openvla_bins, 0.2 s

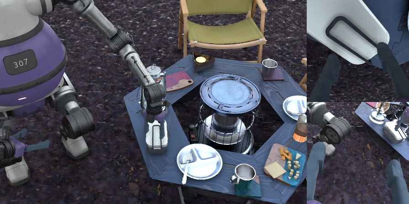R -444 137 1351, 46 -17 87, 86 35 -38, 100. L 4 135 1609, 0 82 57, 88 27 -39, 63. Camera 1280, -1 -74 -67

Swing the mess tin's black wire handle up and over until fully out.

128 128 128 128 128 128 255 133 125 136 123 89 101 161
